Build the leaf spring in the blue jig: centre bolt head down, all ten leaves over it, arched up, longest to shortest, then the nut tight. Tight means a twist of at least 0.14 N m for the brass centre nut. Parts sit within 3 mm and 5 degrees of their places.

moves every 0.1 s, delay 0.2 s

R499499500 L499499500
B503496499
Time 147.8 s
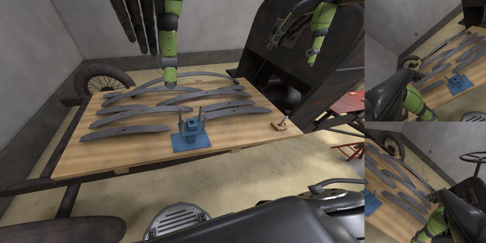C548 R570527333501600500476500597096t515488623i521606624m504606625r487607622l472604602e620511257 L495519295499600500524500403096t515512623i521394624m504394625r487393622l472396602e427483252 E486548

B511487496
B521476493
B529466490
B534460488
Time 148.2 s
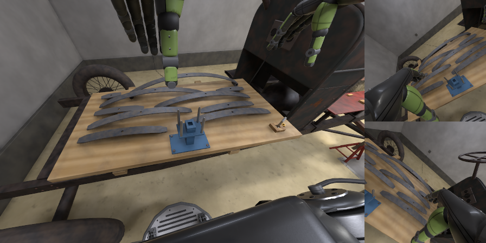C547 R571526333501600501476499597096t515488623i521606624m504606625r487607622l472604602e622511259 L495519296500600500524501403096t515512623i521394624m504394625r487393622l472396602e428483255 E486548

B535458488
B532462489
B526469491
B517480493
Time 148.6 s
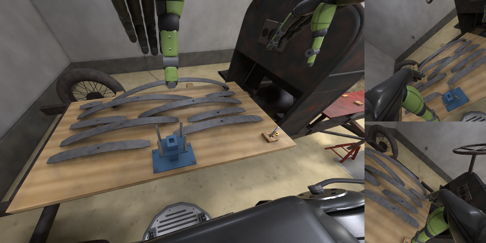C548 R571528333500600500476500597096t515488623i521606624m504606625r487607622l472604602e620511256 L495519295499600499524499403096t515512623i521394624m504394625r487393622l472396602e426483251 E486548

B507492497
hold
hold
hold
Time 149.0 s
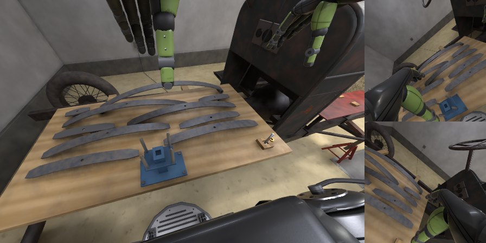C548 R570527332501600500476500597096t515488623i521606624m504606625r487607622l472604602e620511257 L494519295499600500524500403096t515512623i521394624m504394625r487393622l472396602e426483252 E486548

hold
hold
L499500501
hold
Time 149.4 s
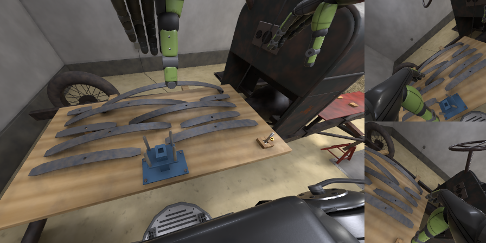C548 R571527333500600500476500597096t515488623i521606624m504606625r487607622l472604602e620511257 L495519295499600499524500403096t515512623i521394624m504394625r487393622l472396602e427483252 E486548

hold
hold
E502501
E516505
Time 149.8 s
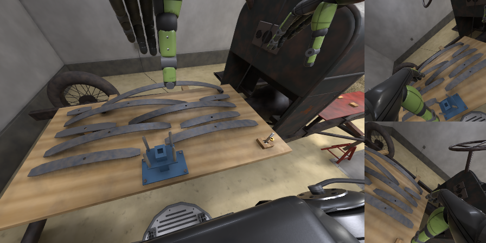C548 R570527333501600500476500597096t515488623i521606624m504606625r487607622l472604602e621511257 L495519295499600500524500403096t515512623i521394624m504394625r487393622l472396602e427483252 E486548

E538512
E554517
E550516
hold
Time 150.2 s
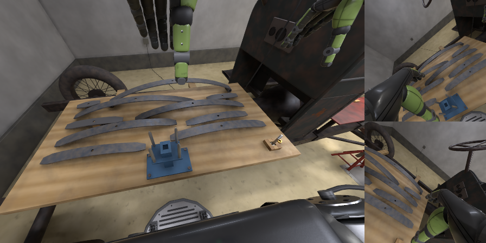C550 R586526321501600500492500600096t515488623i521606624m504606625r487607622l472604602e624510239 L506518296499600500508500400096t515512623i521394624m504394625r487393622l472396602e431482265 E495551

hold
hold
hold
hold
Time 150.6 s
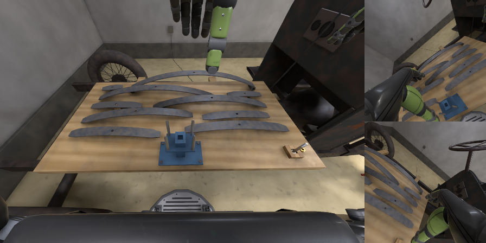C552 R593525315501600500500500600096t515488623i521606624m504606625r487607622l472604602e624510230 L511517296499600500500500400096t515512623i521394624m504394625r487393622l472396602e434482270 E500552

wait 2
Rm500499500
Ri498500500m500488501r500494501l500499500
Ri496500500m500457488r500467498l502482507
Ri495500500m502442464r502439474l505451500
Rm502457455r502445453l507438474
Ri498500500m502481466r504470452l505457455
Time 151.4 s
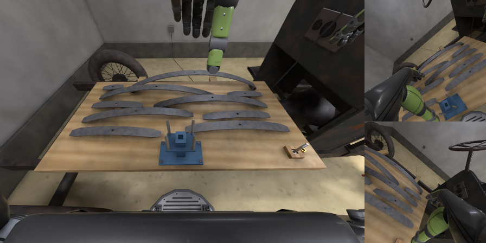C552 R593525315501600500500500600087t515488623i518605624m504575620r487584622l473593607e624510230 L511517296499600500500500400096t515512623i521394624m504394625r487393622l472396602e434482270 E500552

Rr502495472l503486462
Rm500498493r500499491l501500480
Rm500500495r500500495
Rl501500496
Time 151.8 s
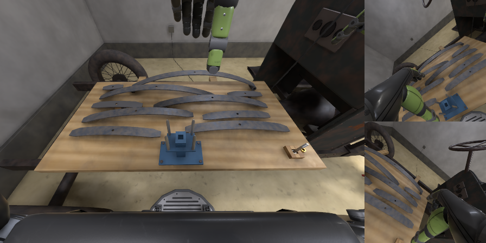C552 R593525315501600500500500600072t515488623i515605624m506544578r490541570l478539563e624510230 L511517296499600500501500400096t515512623i521394624m504394625r487393622l472396602e434482270 E500552

Rr500500498 Li501500500r500507501l500501500
Rr500500499 Li502500500m501500500r500533498l502518507
Lm502500500r502561474l505549500
Li502500500r502554453l507562474
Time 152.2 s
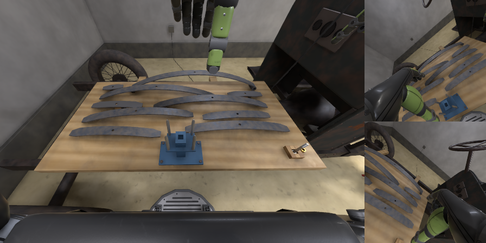C552 R593525315501600500500500600072t515488623i515606624m506544574r490540567l479539560e624510230 L511517296499600500501500400096t515512623i522395624m504394625r487398622l472397603e434482270 E500552

Lr504530452l505543455
Lr502507474l503514462
Lr500501492l501500480
Lr500500495
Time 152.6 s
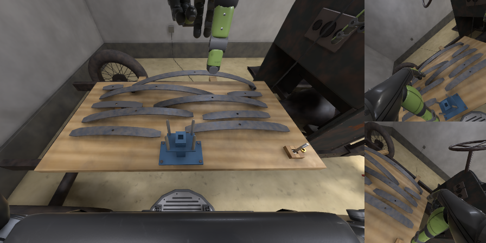C552 R593525315501600500500500600072t515488623i515606624m506544574r490540566l479539559e624510230 L511517296499600500501500400096t515512623i524395624m506394625r490460572l478461567e434482270 E500552

Lr500499495l501500496
L500501500499500498500r500500498
L502503499496499495500r500500499
L504505497493499492500e496503504
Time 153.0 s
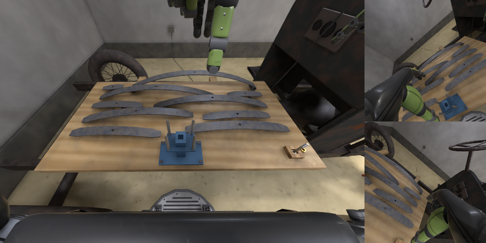C552 R593525315501600500500500600072t515488623i515606624m506544574r490540566l479539559e624510230 L511517296499600500501500400096t515512623i524395624m506394625r490460567l479461560e434482271 E500552

L506506495490498489500e493504504
L508507494486497486500e491506507
L510507492483496482500e488509510
L513505490479494479500e486511511
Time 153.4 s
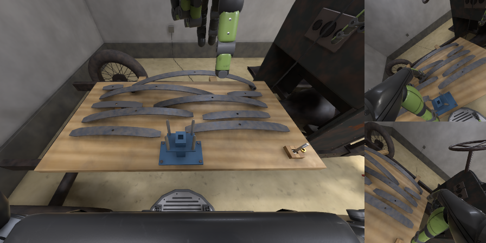C552 R593525315501600500500500600072t515488623i515606624m506544574r490540566l479539559e624509230 L514520294513598487502487401096t515512623i524395624m506394625r490460567l479461559e431484273 E500552

L514501489475491477500e484513512
L515496490471489475500e482514513
L515490491467486473500e479517513
L513482494463483471500e477520513
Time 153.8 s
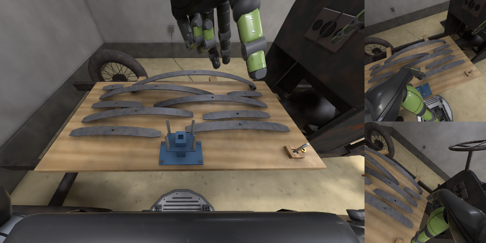C552 R593525315501600500500500600072t515488623i515606624m506544574r490540566l479539559e624509230 L522521288546579460503453412096t515512623i524395624m506394625r490460567l479461559e424489278 E500552

L510475501458480471500e476523512
L506468510453478471500e476525512
L500464522449476471500e475527511
L493463536444475471500e473528508
